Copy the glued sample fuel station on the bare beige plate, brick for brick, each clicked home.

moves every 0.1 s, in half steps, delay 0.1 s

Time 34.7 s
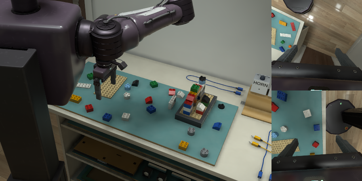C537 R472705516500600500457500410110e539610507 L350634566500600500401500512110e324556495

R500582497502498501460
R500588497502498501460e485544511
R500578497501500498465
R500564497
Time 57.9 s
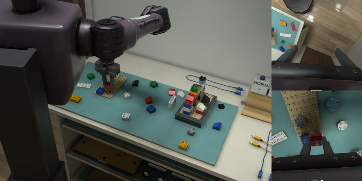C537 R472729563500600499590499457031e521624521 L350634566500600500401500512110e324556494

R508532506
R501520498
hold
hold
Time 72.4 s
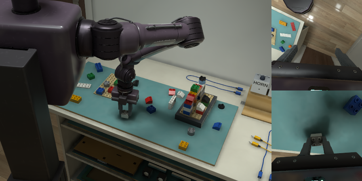C537 R491733519500600500597500475031e547621495 L350634566500600500401500512110e324556495

R454470561500506500500
R445476574500510500500
R437478583500510500500
R433476588501510498500
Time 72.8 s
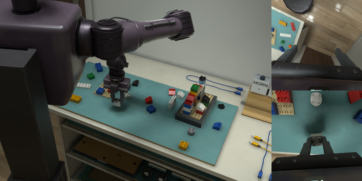C537 R479728535500600500595500469031e538621508 L350634566500600500401500512110e324556495

R432476589501510498500
R433478588500510500500
R441484576502508501500e428496551
R451492564502508501500
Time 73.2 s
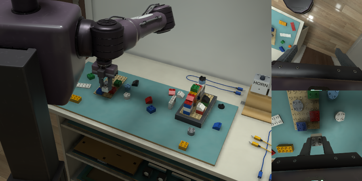C537 R465724554500600500593500462031e522621521 L350634566500600500401500512110e324556495

R466506547
R477520530
R490530515
R499528504
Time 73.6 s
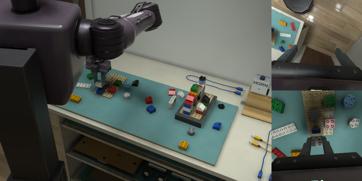C537 R459727562500600500592500460031e513624525 L350634566500600500401500512110e324556494

R503518497
hold
hold
R501498498500502500500
hold
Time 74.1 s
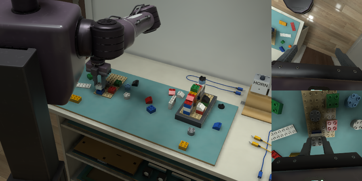C537 R459730562500600500592500460031e513625525 L350634566500600500401500512110e324556494

hold
hold
hold
R503498497
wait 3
R505506497
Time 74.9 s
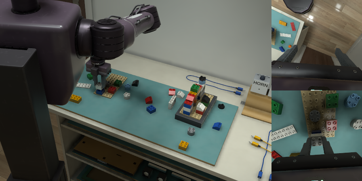C537 R459730562500600500591500460031e513625525 L350634566500600500401500512110e324556494

R505514497
R504512498
R500504500
R500500497
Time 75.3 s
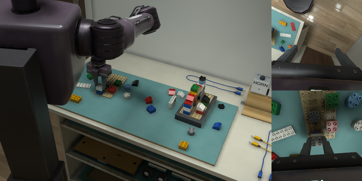C537 R459732563500600500592500460031e513626525 L350634566500600500401500512110e324556494

R500500494
hold
R506498500
R506500500
